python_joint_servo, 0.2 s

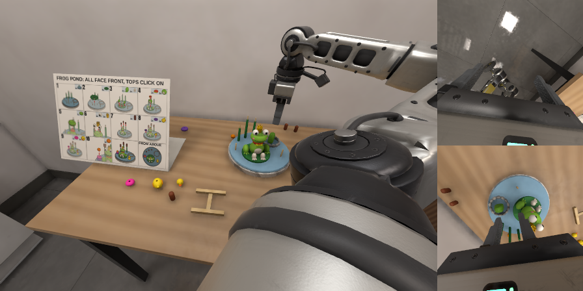R joints 70 120 -63 109 -77 96 -20, 208 -546 157, -1 0 -100, -22 98 0, 35. L joints 100 71 -89 115 -83 98 -91, 380 311 133, 0 0 -100, 70 -71 0, 110. Torso joints 326. Base. Head -53 39. Camera 91 -68 410, 46 -62 -63, -80 -60 0
right.servo_j([1.214, 2.095, -1.096, 1.910, -1.351, 1.668, -0.352])
right.gripper.move(0.035)
left.servo_j([1.747, 1.242, -1.560, 2.015, -1.445, 1.704, -1.581])
left.gripper.move(0.110)
torso.move(0.326)
base.move(0.000, 0.000, 0.000)
head.move(-0.926, 0.687)

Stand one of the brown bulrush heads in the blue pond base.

right.servo_j([1.217, 2.080, -1.190, 1.727, -1.394, 1.616, -0.603])
left.servo_j([1.747, 1.241, -1.559, 2.015, -1.444, 1.705, -1.581])
head.move(-0.924, 0.688)
